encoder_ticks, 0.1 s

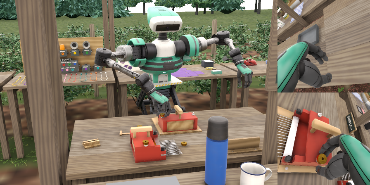R joints 104 65 -115 97 113 -41 -34, 512 -245 938, -1 -1 -100, 59 81 -1, 31, tips 15 24 125, 24 69 125, 6 70 125, -10 40 65, -22 39 59. L joints 32 103 -35 126 69 -49 45, 432 377 1008, 0 2 -100, -100 -8 0, 32, tips 15 -23 124, 24 -70 126, 6 -70 125, -10 -40 66, -21 -39 59. Torso joints 294. Base. Camera 1879 -911 1505, -90 35 -28, 37 93 -3
3232,2787,739,3156,3329,1581,1656,31,15,24,125,24,69,125,6,70,125,-10,40,65,-22,39,59,2411,3221,1651,3482,2831,1488,2565,32,15,-23,124,24,-70,126,6,-70,125,-10,-40,66,-21,-39,59,294,0,0,2048

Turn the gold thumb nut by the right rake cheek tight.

3149,2723,836,3018,3497,1403,1279,31,15,23,125,24,69,125,6,69,125,-10,40,65,-21,39,59,2411,3220,1651,3481,2831,1488,2565,32,15,-23,124,24,-71,125,6,-71,125,-10,-40,65,-21,-39,59,294,0,0,2048
